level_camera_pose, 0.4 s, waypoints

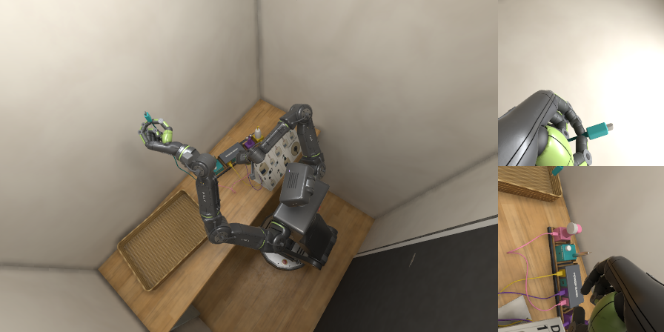R -90 1110 583, 20 93 32, -97 15 19, 9, tips 17 30 106, 18 64 108, 6 44 74, -10 40 66, -22 39 60. L -349 536 447, -33 -44 84, 94 -6 34, 0, tips 18 -37 106, 19 -51 107, 6 -45 63, -10 -43 56, -22 -42 51. Base. Camera 1449, -6 89 45, 100 7 0
R477778396520593532403515519009t500500500i500500500m500500500r500500500l500500500 L413634362467456584594494534000t500500500i500500500m500500500r500500500l500500500 B500500500

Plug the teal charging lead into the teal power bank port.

Lt502485491i503513491
